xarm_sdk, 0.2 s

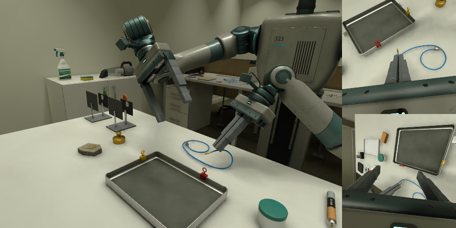R 695 -149 186, 10 64 -76, -4 -77 -64, 108. L 580 -57 66, 51 -38 -77, -53 -85 6, 2. Camera 1100 186 348, -73 -61 -32, -65 76 3
right.set_servo_cartesian([695.5, -148.6, 186.4, -140.0, -3.0, -5.4])
right.set_gripper_position(717)
left.set_servo_cartesian([580.4, -57.4, 66.0, 175.4, -39.2, -29.2])
left.set_gripper_position(15)

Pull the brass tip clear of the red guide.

right.set_servo_cartesian([699.0, -127.4, 154.9, -140.0, -3.0, -5.4])
right.set_gripper_position(558)
left.set_servo_cartesian([596.2, -46.1, 65.3, 174.9, -40.2, -17.6])
left.set_gripper_position(0)
